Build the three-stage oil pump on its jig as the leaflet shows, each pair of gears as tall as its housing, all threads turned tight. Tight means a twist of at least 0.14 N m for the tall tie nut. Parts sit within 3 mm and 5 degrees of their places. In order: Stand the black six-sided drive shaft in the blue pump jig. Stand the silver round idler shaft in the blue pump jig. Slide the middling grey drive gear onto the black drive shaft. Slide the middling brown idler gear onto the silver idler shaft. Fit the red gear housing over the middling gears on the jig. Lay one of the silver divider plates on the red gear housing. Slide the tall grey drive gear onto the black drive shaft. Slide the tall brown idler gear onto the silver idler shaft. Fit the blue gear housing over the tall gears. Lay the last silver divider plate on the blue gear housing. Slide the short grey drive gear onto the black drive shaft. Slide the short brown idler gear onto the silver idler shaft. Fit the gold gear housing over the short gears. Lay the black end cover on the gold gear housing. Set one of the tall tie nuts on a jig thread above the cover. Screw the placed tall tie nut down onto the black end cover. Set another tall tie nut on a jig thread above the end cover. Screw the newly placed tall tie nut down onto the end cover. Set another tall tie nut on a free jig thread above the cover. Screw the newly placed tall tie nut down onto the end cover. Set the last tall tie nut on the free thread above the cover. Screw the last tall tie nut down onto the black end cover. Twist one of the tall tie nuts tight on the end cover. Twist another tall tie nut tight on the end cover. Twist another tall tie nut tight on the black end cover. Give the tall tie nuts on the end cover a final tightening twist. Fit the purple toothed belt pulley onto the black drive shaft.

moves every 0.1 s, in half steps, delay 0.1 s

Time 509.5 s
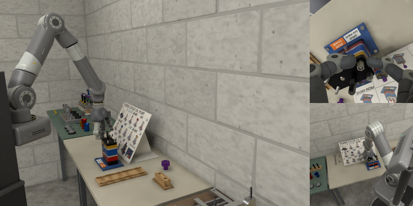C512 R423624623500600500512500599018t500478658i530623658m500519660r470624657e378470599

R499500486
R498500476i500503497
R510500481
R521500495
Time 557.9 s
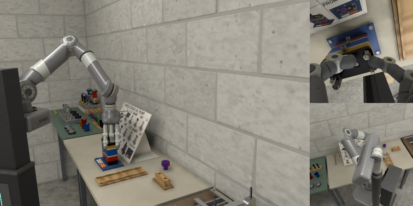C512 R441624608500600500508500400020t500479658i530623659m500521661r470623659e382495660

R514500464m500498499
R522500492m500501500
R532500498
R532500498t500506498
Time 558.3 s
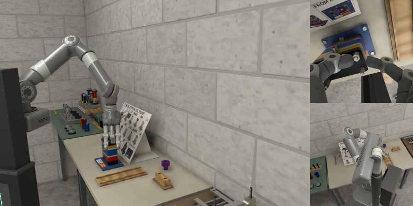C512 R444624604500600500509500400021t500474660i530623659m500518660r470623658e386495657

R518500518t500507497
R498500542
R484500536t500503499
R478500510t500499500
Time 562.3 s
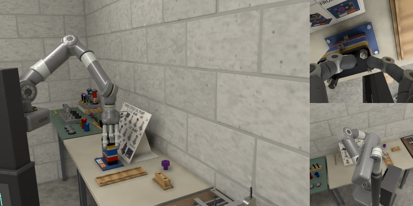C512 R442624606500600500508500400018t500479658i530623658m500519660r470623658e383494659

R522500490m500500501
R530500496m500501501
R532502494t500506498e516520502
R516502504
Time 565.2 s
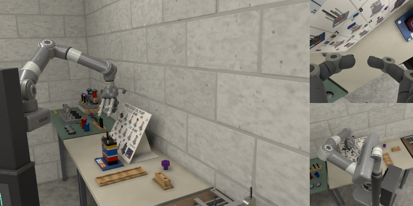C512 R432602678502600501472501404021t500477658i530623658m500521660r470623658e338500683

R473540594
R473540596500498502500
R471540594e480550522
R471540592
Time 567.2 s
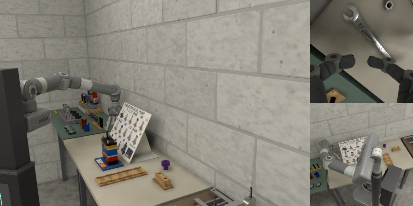C512 R431649746503600495469497405021t500477658i530623658m500521660r470623658e350552696

R554512458498512492500
R550512458498508494500
R546510456498508496500
R536508456
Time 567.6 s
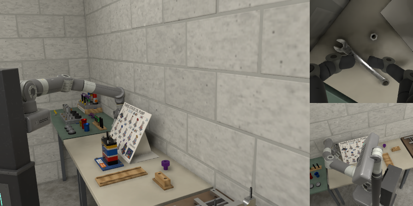C512 R443652737508599493461497408021t500477658i530623658m500521660r470623658e355554695

R526506458
R512502476
hold
hold
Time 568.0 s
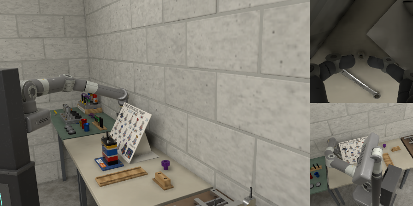C512 R449653728508599493459497409021t500477658i530623658m500521660r470623658e357554694

R500512500
R500524498500502500500
R500526498
R500522500
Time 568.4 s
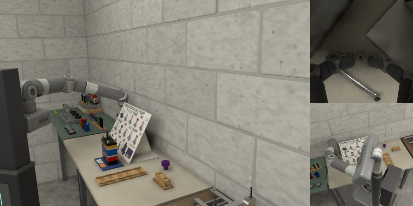C512 R448656728508599493459497409021t500477658i530623658m500521660r470623658e358555694

R500512500
hold
Rt500504501m500496500
Rt500505501m500495500
Rm500495500
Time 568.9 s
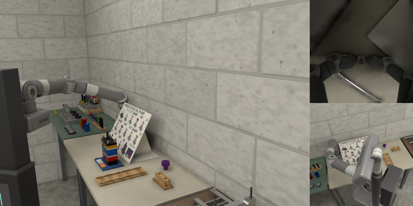C512 R448659728508599493459497409020t500478657i530623658m500520660r470623658e358557693

Rt500504500m500495500
Rt500503500m500495500
Rt500499499i500501499m500499499r500501499
Rt500501498i500499500m500496497r500499500
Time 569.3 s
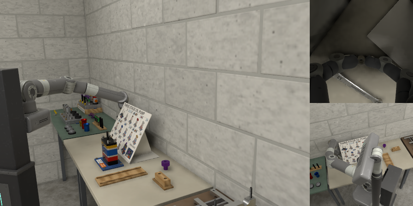C512 R448658728508599493459497409010t500482658i530623658m500515661r470623658e358557693

Rt500503497i500496504m500492495r500495504
Rt500504498i500493506r500492507
R500502500500500500500t500505498i500493506m500492496r500491507
Ri500492506r500490508
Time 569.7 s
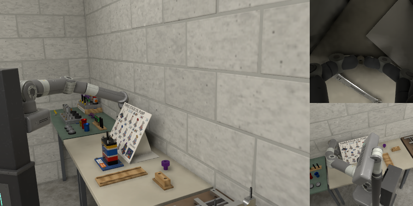C512 R448658728508599492459496409009t500482657i530618663m500514659r470620661e359557693

Ri500494505r500491507
Ri500496503m500492496r500492506
R500500504r500490507
R498488514502500496500
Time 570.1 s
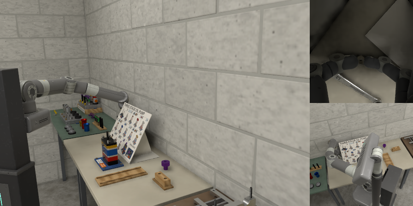C512 R448658728507599491459495409008t500482657i530611668m500514659r470618663e359557693

R492474526502502494500
R484466538502500494500
R476462544502494494500e468488508
R470462548500490494500e466490508
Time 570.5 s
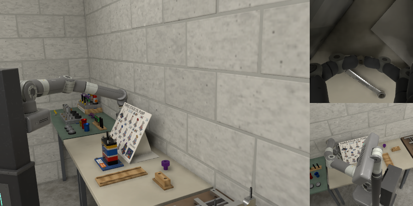C512 R447653733510599491458496409008t500482657i530609670m500514659r470604673e357555694

R466464548498486496500e476490508
R462464548498484498500
R462462546498484500500
R460462538498484500500
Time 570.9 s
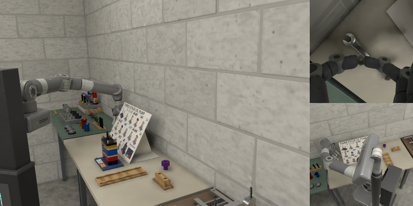C512 R439645744514599491468496405008t500482657i530609670m500514659r470603673e350553696

R460462528498482500500
R458458514498480500500
R456452502498480500500
R454450492498478502500
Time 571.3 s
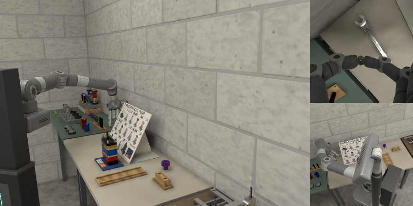C512 R430636750515599492482495402008t500482657i530609670m500514659r470603673e343547697

R454450486498476502500
R456450482498476500500e442450496
R458452480498476502500e446454492
R468456466498476502500
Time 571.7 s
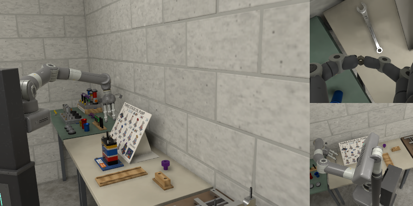C512 R421626748516599494497494400008t500482657i530609670m500514659r470603673e330535696

R480464446498478502500
R491472426498478502500
R501478410498478502500
R507480400498478502500
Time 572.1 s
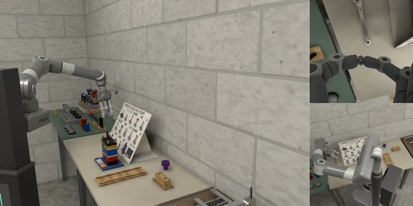C512 R415617736516599497518494402008t500482657i530609670m500514659r470603673e320522693

R509480396498476500500
R511482394498476500500e498442474
R511482394496478502500
R511482396496478502500
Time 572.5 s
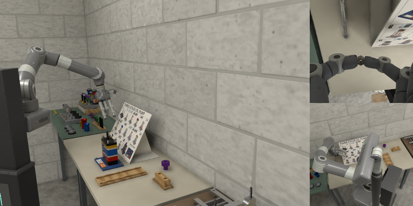C512 R417613713516599500536494407008t500482657i530609670m500514659r470603673e318507687

R511482394498478500500
R511482394498478500500
R511482394496478502500
R511482396496478502500
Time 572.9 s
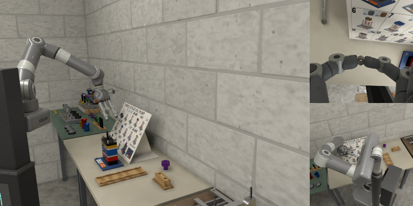C512 R419609689515599502552493415008t500482657i530609670m500514659r470603673e323493678

R511482394498478500500
R509482394498476500500
R509482394498476502500
R511482396496478502500e538458446
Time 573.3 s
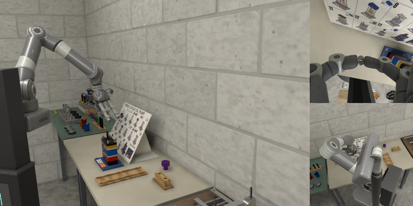C512 R421605666514599503567493426008t500482657i530609670m500514659r470603673e331479666

R513482396496478500500e534464446
R511484396498478500500
R511486398498478500500
R515496406498480500500
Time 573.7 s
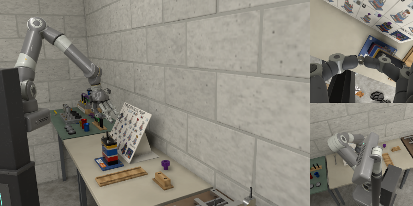C512 R424601642513599505579492439008t500482657i530609670m500514659r470603673e340469651

R515506418498484500500
R517520430498486500500
R522528438500488502500
R526534444500490502500
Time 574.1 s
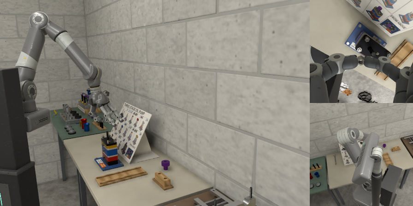C512 R427601625513599506586492450008t500482657i530609670m500514659r470603673e351465640

R526538446500490500500
R524536448502490500500
R522534448502492500500
R520532452502492498500
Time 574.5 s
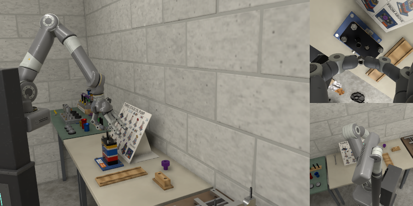C512 R433610611510599508591494459008t500482657i530609670m500514659r470603673e367469636

R518528460502492498500
R510516476
hold
hold
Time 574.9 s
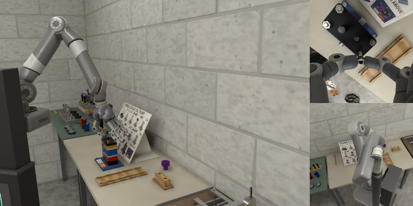C512 R436616603510599510593494463008t500482657i530609670m500514659r470603673e377472632

hold
R500510500
R500520500
R500522500498500502500
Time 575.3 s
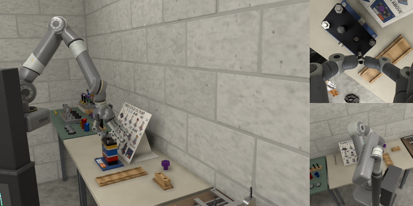C512 R436617603511599510593494463008t500482657i530609670m500514659r470603673e378472632

R500516500498502500500
R500512500
R500510498e508508506
hold
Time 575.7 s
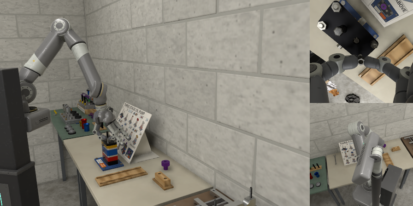C512 R436621603510599509593494463008t500482657i530609670m500514659r470603673e380475633

hold
hold
hold
R500506502
